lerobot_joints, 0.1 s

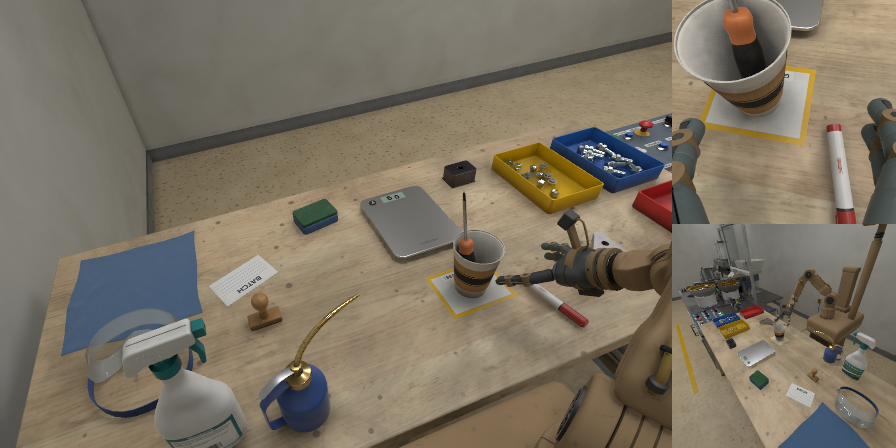R joints 62 41 118 72 58 -76, 363 -202 105, 76 18 -62, 22 -98 -2, 106, tips 0 -61 122, 10 60 123, -10 60 123. Torso joints 537. Camera 11 242 642, 72 -22 -66, -34 -94 -7
{"j1.pos": 61.7, "j2.pos": 40.6, "j3.pos": 118.0, "j4.pos": 71.8, "j5.pos": 57.6, "j6.pos": -76.5, "grip.pos": 100, "thumb_x.pos": 0.0, "thumb_y.pos": -60.7, "thumb_z.pos": 122.0, "index_x.pos": 9.7, "index_y.pos": 59.9, "index_z.pos": 122.9, "middle_x.pos": -9.7, "middle_y.pos": 59.5, "middle_z.pos": 123.3, "t1.pos": 536.8}

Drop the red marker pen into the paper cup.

{"j1.pos": 57.7, "j2.pos": 38.6, "j3.pos": 112.2, "j4.pos": 62.4, "j5.pos": 48.6, "j6.pos": -56.6, "grip.pos": 100, "thumb_x.pos": 0.0, "thumb_y.pos": -60.6, "thumb_z.pos": 122.0, "index_x.pos": 9.7, "index_y.pos": 59.8, "index_z.pos": 123.0, "middle_x.pos": -9.7, "middle_y.pos": 59.5, "middle_z.pos": 123.3, "t1.pos": 536.8}
